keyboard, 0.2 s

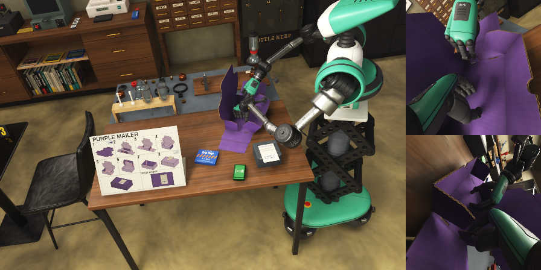R 111 1220 1607, -46 87 19, -38 0 -93, 0, tips 13 40 123, 23 52 126, 6 51 124, -10 43 56, -22 42 51. L 87 1251 1470, 0 100 1, 26 1 -96, 37, tips 15 -22 124, 21 -73 125, 4 -75 125, -12 -75 122, -28 -77 109. Base. Camera 2069, -8 67 73, 99 12 0

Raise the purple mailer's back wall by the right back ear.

R> f2 L> z7 thumb 1 1 0
